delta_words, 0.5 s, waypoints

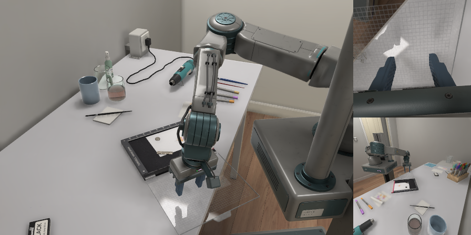R 30 618 575, -9 98 18, -88 1 -48, 50. Camera 1428, 0 57 82, 100 0 0

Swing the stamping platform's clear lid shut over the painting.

R right 76 down 15 near 66 tipaway 10 tipleft 5
